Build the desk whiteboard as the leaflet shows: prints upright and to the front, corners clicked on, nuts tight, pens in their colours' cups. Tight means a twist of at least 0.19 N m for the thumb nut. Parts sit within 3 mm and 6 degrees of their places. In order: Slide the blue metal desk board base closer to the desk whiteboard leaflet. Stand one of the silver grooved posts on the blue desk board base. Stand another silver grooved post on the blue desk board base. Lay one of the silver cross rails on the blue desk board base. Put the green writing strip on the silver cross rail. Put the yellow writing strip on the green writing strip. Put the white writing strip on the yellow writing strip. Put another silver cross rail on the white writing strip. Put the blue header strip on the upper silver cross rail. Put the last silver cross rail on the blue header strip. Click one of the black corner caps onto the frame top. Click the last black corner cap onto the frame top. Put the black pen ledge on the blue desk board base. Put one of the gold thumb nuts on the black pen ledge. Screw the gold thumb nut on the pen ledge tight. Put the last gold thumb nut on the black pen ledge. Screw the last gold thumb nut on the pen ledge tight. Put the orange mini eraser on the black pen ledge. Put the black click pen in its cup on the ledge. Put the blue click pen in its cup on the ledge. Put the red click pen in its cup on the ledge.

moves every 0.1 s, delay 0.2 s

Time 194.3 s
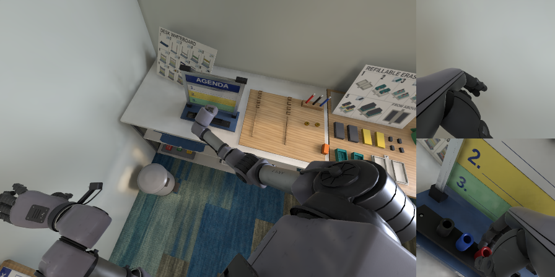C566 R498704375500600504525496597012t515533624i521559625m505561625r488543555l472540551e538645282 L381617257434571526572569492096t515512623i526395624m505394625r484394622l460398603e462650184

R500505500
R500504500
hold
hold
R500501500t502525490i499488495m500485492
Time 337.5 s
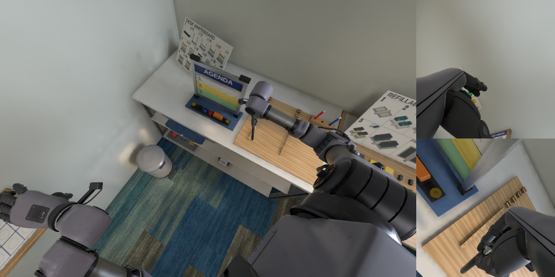C566 R556678350502584446528552581006t515535624i521556626m505555624r488543556l472540551e605626296 L381617257434571526571569492096t515512623i526395624m505394625r484394622l460398603e462650184

R456496512507488511500t502510497m500498499
R448496517509486512500
R442496523511485512500
R445496528513485510500
R447497533514485507500
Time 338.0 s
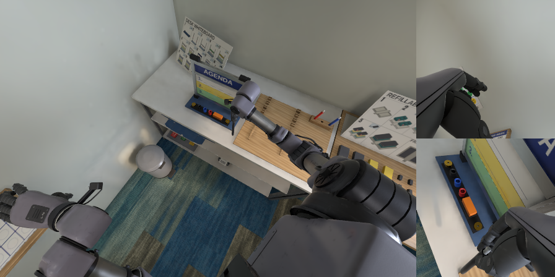C566 R527676357495591458492542591005t515535624i521556626m505555624r488543556l472540551e581640293 L381617257434571526571569492096t515512623i526395624m505394625r484394622l460398603e462650184

R449499536515486504500
R450500540516487502500
R453501543516487500500
R460502545517488499500
R465503546517490499500
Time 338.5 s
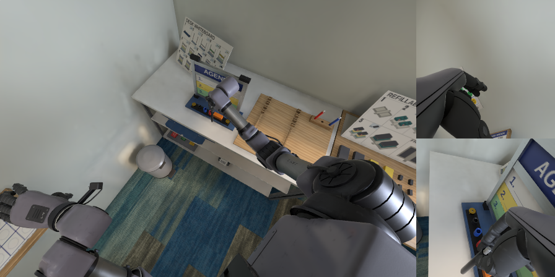C566 R501675374494597478467519592005t515535624i521556626m505555624r488543556l472540551e557641295 L381617257434571526571569492096t515512623i526395624m505394625r484394622l460398603e462650184

R475504540515493499500
R485504529512495500500
R495503515507498500500
R500502506
hold
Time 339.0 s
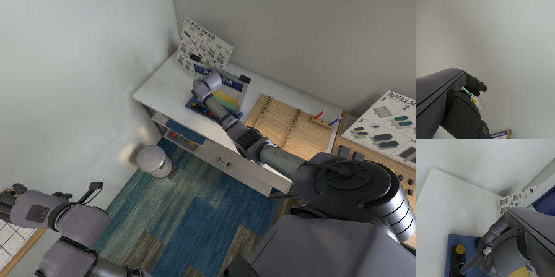C566 R484677396497600503451495587005t515535624i521556626m505555624r488543556l472540551e537633303 L381617257434571526571569492096t515512623i526395624m505394625r484394622l460398603e462650184

R502501500501500500500
hold
hold
hold
hold
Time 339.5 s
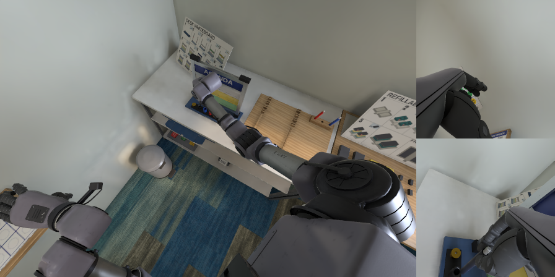C566 R485677397497600505451494587005t515535624i521556626m505555624r488543556l472540551e538633303 L381617257434571526572569492096t515512623i526395624m505394625r484394622l460398603e462650184

R500502500500500501500
R500504501500500503500
R501506501500500504500
R502506501501500504500
R501506500501500504500
R500505500
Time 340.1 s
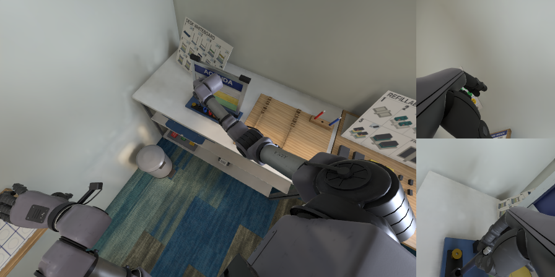C566 R485679397493600505451492587005t515535624i521556626m505555624r488543556l472540551e539634303 L381617257434571526572569492096t515512623i526395624m505394625r484394622l460398603e462650184

R500506500
R500506500i499491496
R500506499
R500505500
R500505500t502512497i499490497m500498499
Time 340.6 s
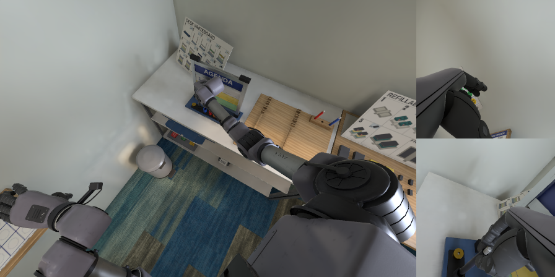C566 R485682397490599506451490587005t515535624i521556626m505555624r488543556l472540551e540634302 L381617257434571526572569492096t515512623i526395624m505394625r484394622l460398603e462650184

R500505500t502513496i499489496m500497499
R500505500
R500505500t502511496i499490496
R500505500t502510497i499491497m500498499
R500506500t502509497
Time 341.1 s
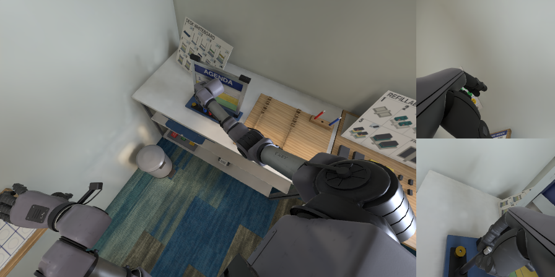C566 R485685397490599506451490587005t515536624i521555626m505555624r488543556l472540551e540634302 L381617257434571526572569492096t515512623i526395624m505394625r484394622l460398603e462650184

R500506500i499492497m500499499
R500504500t502508498
R500503500
Rt502510498i499491497
R500500499t502511497m500498500
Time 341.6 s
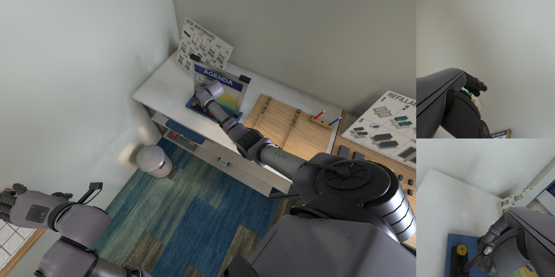C566 R485687397490599506451490587005t515535624i521555626m505555624r488543556l472540551e539634302 L381617257434571526572569492096t515512623i526395624m505394625r484394622l460398603e462650184

hold
Ri499490496m500497499
hold
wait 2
Rt502507498i500494498m500499499
Rt500501500i500499500m500499500
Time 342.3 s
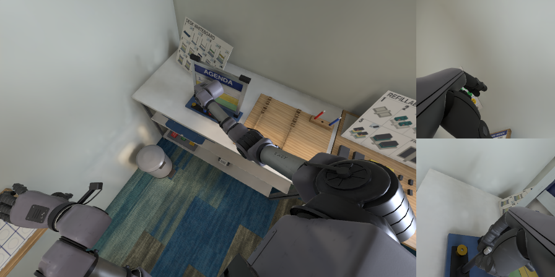C566 R485687397490599506451490587005t515535624i521556626m505555624r488543556l472540551e539634302 L381617257434571526572569492096t515512623i526395624m505394625r484394622l460398603e462650184

Rt500499500i500501500m500501500
hold
Rt500499500i500501500m500501500
Rt500499500i500501500m500502500
Rt500496500i500504500m500505500
Rt500495499i501507499m500507500r500498504l500498503
Rt500497499i501505499m500505500r500499505l501498505
Rt501500500m500502501r500500506l501498506
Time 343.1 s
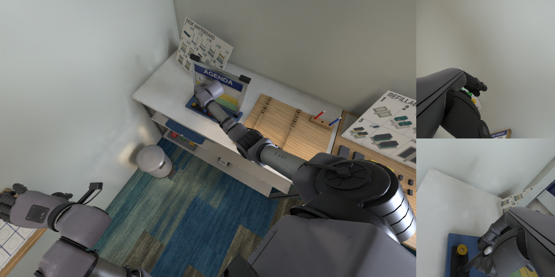C566 R485687397490599506451490587015t515531624i522561626m505561625r488542556l472540551e539634302 L381617257434571526572569492096t515512623i526395624m505394625r484394622l460398603e462650184

R500496500t500499501i500502500m500502501r500499506l500499505
R500486500i500503500m500503500l500500504
R503480497498502501500t500498500m500503500r500499503
R508485490493506501500r500500502l500500501
R513498481488511501500
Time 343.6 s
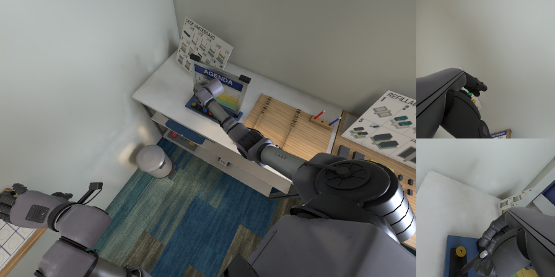C566 R485682397490599505452490587022t515528625i522566625m505566625r489540565l473538559e541635302 L381617257434571526572569492096t515512623i526395624m505394625r484394622l460398603e462650184

R518510472483515501500
R523518466479518500500
R531525461477520498500i499492499
R534522462479522498500
R534517466480522497500i500499500
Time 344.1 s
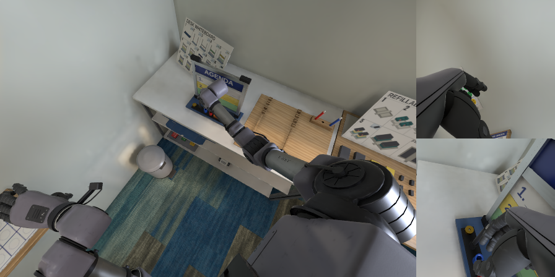C566 R494685383487597482475515596024t515528624i522568625m505566625r489540566l473538559e546638298 L380617257434571526572569492096t515512623i526395624m505394625r484394622l460398603e462650184

R537516467481522495500
R543515466482523493500
R548514467484524491500
R552512469486523490500
R556511471487522488500t500499500i500501500
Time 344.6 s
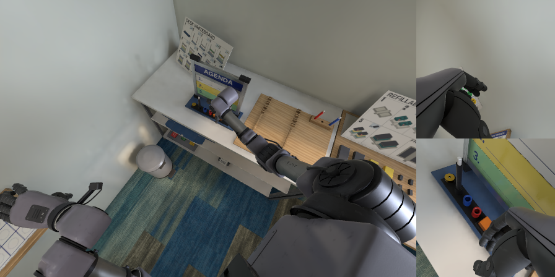C566 R517695362481588456522548585024t515528624i522566625m505566625r489540566l473538559e563644291 L381617257434571526572569492096t515512623i526395624m505394625r484394622l460398603e462650184

R559508475489521487500
R560506479492519487500
R562504482494516487500
R562503485495514487500
R560502490497511488500
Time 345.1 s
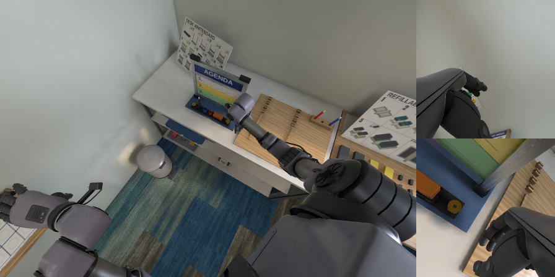C566 R548699349482584448561551561025t515527624i522567625m505566625r489540566l473538559e586641288 L381617257434571526572569492096t515512623i526395624m505394625r484394622l460398603e462650184

R554501494498507490500
R546500497499504492500
R544501499500502494500
R551502500501500495500
R557502501501498496500m500501500
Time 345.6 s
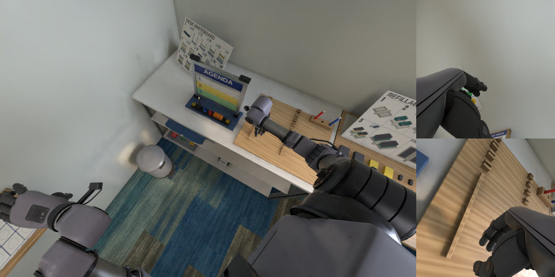C566 R576699345489585448576541551025t515527624i522567625m505566625r489540566l473538559e606630289 L381617257434571526572569492096t515512623i526395624m505394625r484394622l460398603e462650184

R556503503501497498500
R550504503501497499500
R545503502501498499500
R546501501501500498500
R554499503501502497500
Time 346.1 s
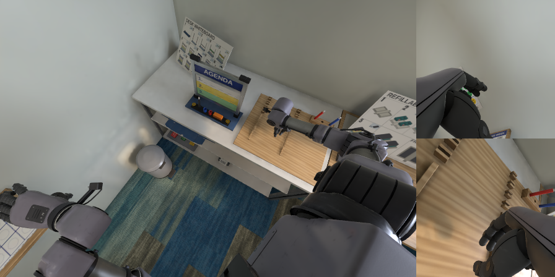C566 R604701346495586449575537554025t515527624i522567625m505567625r489540566l473538559e623611292 L381617257434571526572569492096t515512623i526395624m505394625r484394622l460398603e462650184

R561495505502505495500
R563490508503507493500
R559486511504508492500
R554484513505509492500
R546484513506509492500
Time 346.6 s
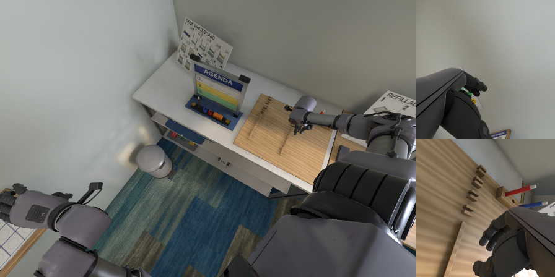C566 R632699349498588452582529549025t515527624i522567625m505567625r489540566l473538559e628597297 L381617257434571526572569492096t515512623i526395624m505394625r484394622l460398603e462650184

R540483513506509493500
R538481515507509493500
R543475520510511491500
R546473521512513491500
R544474520513513492500
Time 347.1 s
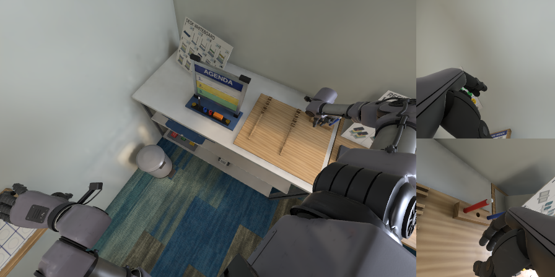C566 R658688359503594465593510534025t515527624i522567625m505567625r489540566l473538559e627586303 L381617257434571526572569492096t515512623i526395624m505394625r484394622l460398603e462650184

R539478515514512494500
R535483510514512495500
R532492504514512497500
R531505495515513499500
R527515491513512500500
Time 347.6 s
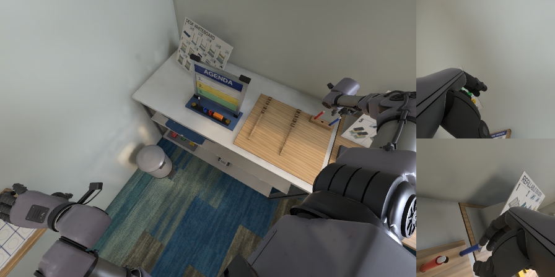C566 R679678367506599488599495512025t515527624i522567625m505567625r489540566l473538559e627585304 L381617257434571526572569492096t515512623i526395624m505394625r484394622l460398603e462650184

R516524494508507500500
R505529498
R499525499501501499500
R498518499500500499500
R498508500
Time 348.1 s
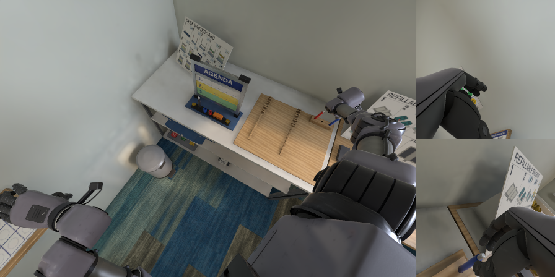C566 R686689365505600500600495499025t515527624i522567625m505567625r489540566l473538559e620607300 L381617257434571526571569492096t515512623i526395624m505394625r484394622l460398603e462650184

R499503500
hold
hold
R500499502
R500498502t500502500i500498500m500498500
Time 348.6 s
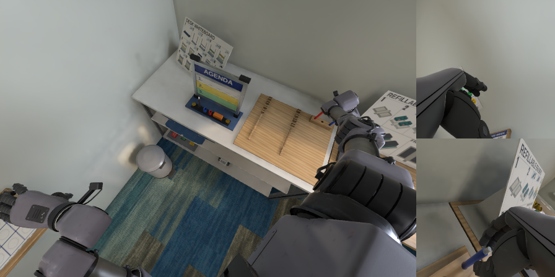C566 R686691365506600500600494499025t515527624i522567625m505567625r489540566l473538559e617610301 L381617257434571526572569492096t515512623i526395624m505394625r484394622l460398603e462650184

Rt500505500i500495500m500495500
Rm500495500
Rt500505500i500495500m500495500
Rt500504500i500495500m500495500
Rt500504500i500495500m500495500
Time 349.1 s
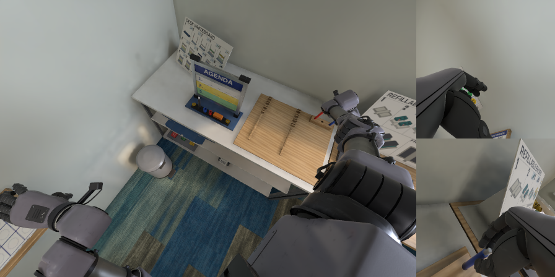C566 R686691365506600500600494500017t515531624i522563625m505563625r489540566l473538559e617610301 L381617257434571526572569492096t515512623i526395624m505394625r484394622l460398603e462650184

Rt500504500i500496500m500495500
Rt500505499i500497499m500497499
Rt502517494i499491497m500493496r500500497l500500498
Rt503523490i499488495m500490494
R500498501t502519492i499490496m500492496r500500497l500500497
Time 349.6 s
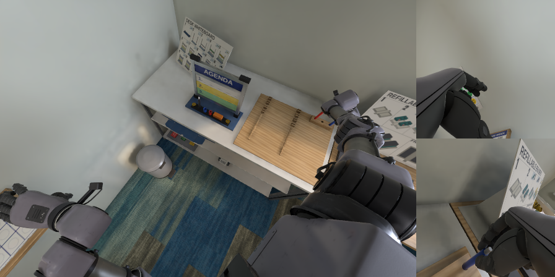C566 R686690365506600500600494500007t515535625i521558625m505557625r489540566l473538559e617610301 L381617257434571526572569492096t515512623i526395624m505394625r484394622l460398603e462650184

R501488501t502517493i499489496m500492496r500500497
R501479501l500500498
R498474506502499501500r500500497l500500498
R492476516505499503500t502518493m500491496r500500497l500500498
R485481526507498505500m500492497l500501498
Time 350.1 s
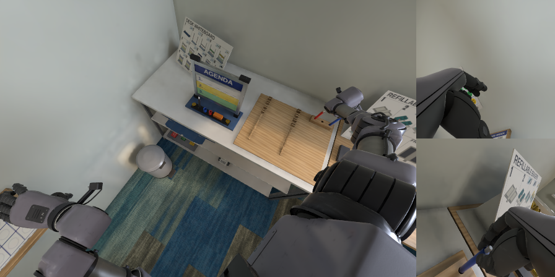C566 R686683367506600501600494500004t515538623i521557625m505556624r489541561l473538555e626598299 L381618257434571526572569492096t515512623i526395624m505394625r484394622l460398603e462650184

R481490532509496506500t501517494r500501497l500501498
R476498533511493508500
R471504531512491509500t501516494i499490496l500501498
R464509530512488510500t501515495m500493497r500501499
R456514529513484511500t501514495i499491497m500494497
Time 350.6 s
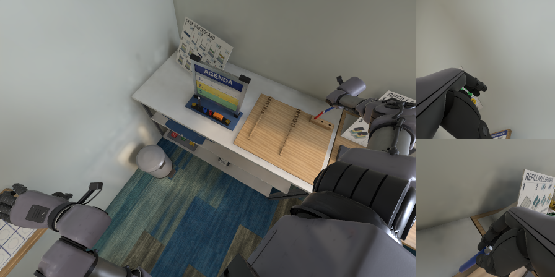C566 R674679383493598518599505510004t515537624i521557625m505556625r488541557l473539552e626591303 L381617257434571526572569492096t515512623i526395624m505394625r484394622l460398603e462650184

R448516528513482512500t501513495i499492497r500501499l500501499
R444515525512481511500m500495497
R443510522510481509500t501512496m500495498
R442504520509481507500t501513496
R450499517507483505500t501514495
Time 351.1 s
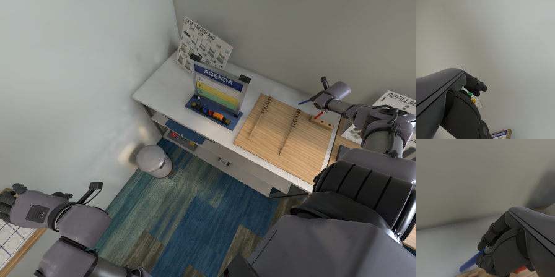C566 R646685397467589531589518542004t515537624i521557625m505556625r488543556l472540551e625598300 L381617257434571526572569492096t515512623i526395624m505394625r484394622l460398603e462650184

R459496515505486502500
R461491514503486499500
R455486515501484496500
R452480514498482491500
R453476511495482486500
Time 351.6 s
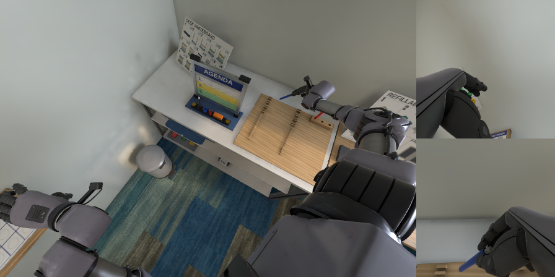C566 R624682405457586528574516565004t515537624i521557625m505556625r488543556l472540551e623600301 L381617257434571526572569492096t515512623i526395624m505394625r484394622l460398603e462650184

R461478505494484484500
R473484499494488486500
R479489491493491486500
R480490486492491484500
R476492478490489482500t501513496
